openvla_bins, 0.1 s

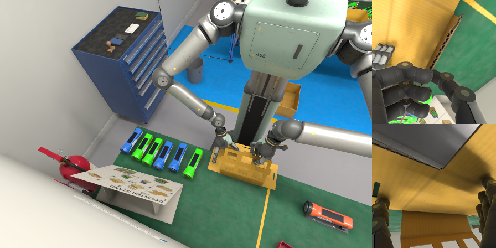R 234 184 1110, 29 87 41, 94 -33 4, 126, tips 0 -77 144, 23 75 146, 0 74 147, -23 74 147. L 333 175 928, -19 67 72, -1 73 -68, 0, tips 0 0 145, 23 -11 109, 0 -11 108, -23 -12 105. Base. Camera 1872, -8 -54 -84

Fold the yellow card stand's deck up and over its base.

127 127 126 131 133 124 238 128 128 128 128 128 128 128 128 128 128 128 128 127 133 129 126 129 128 0 128 128 128 128 128 128 128 128 128 128 128 129 128 128 128
